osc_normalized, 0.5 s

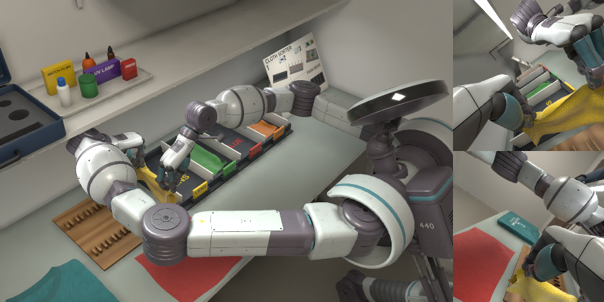R 656 353 171, -1 21 -98, -4 98 21, 0, tips 18 53 153, 29 60 153, 5 66 156. L 830 356 171, 3 -27 -96, -3 96 -27, 0, tips 18 -49 154, 32 -59 154, 5 -61 153. Base. Camera -143 965 1131, 53 -57 -63, -72 -69 2

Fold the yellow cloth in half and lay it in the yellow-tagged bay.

[0.367, 0.042, -0.005, 0.035, 0.001, -0.002, 1.00, 0.000, 0.000, 0.000, 0.000, 0.000, 0.000, 0.000, 0.000, 0.000, 0.373, 0.045, -0.009, -0.035, -0.019, 0.005, 1.00, 0.000, 0.000, 0.000, 0.000, 0.000, 0.000, 0.000, 0.000, 0.000, 0.000, 0.000, 0.000]
